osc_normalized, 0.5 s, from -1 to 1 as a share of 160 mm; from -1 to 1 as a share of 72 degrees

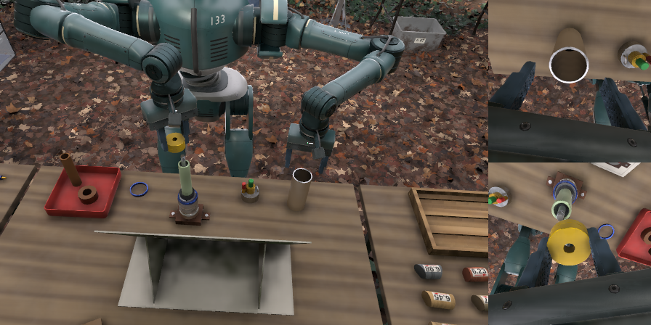R 440 -22 1042, 0 1 -100, 52 -86 -1, 42. L 402 306 933, -2 1 -100, -20 -98 0, 78. Base. Camera 1058 124 1633, -69 2 -73, -1 100 4

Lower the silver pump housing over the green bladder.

[0.018, 0.045, -0.014, 0.000, 0.000, 0.000, 0.42, 0.001, 0.006, -0.075, 0.000, 0.000, 0.007, -0.24, 0.000, 0.000, 0.000]
